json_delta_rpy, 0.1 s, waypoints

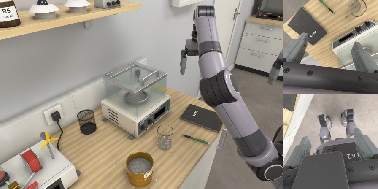R 340 28 305, 0 0 -100, 0 -100 0, 94. L 371 395 354, 0 0 -100, 0 100 0, 94. Camera -318 659 708, 83 -6 -55, -7 -100 -1

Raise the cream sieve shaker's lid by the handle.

{"right": {"position": {"x": 0.0, "y": -0.1, "z": 20.0}}, "left": {"position": {"x": 0.1, "y": -0.1, "z": 20.0}}}
